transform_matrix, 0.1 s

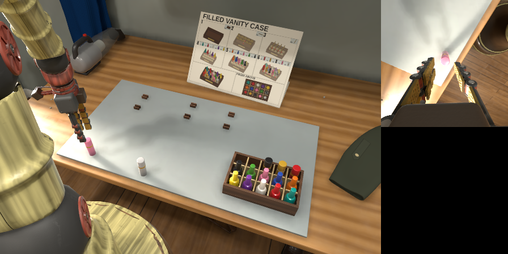R 401 372 123, 1 0 -100, -81 -58 -1, 43. Base. Camera -22 -247 820, 61 32 -72, 45 -89 -1
matrix: 0.581 -0.814 0.007 0.401 -0.814 -0.581 0.000 0.372 0.004 -0.006 -1.000 0.123; gripper: 0.043
base: 0.000 0.000 0.000

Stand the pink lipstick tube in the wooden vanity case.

matrix: 0.581 -0.814 0.008 0.401 -0.814 -0.581 0.002 0.372 0.003 -0.008 -1.000 0.124
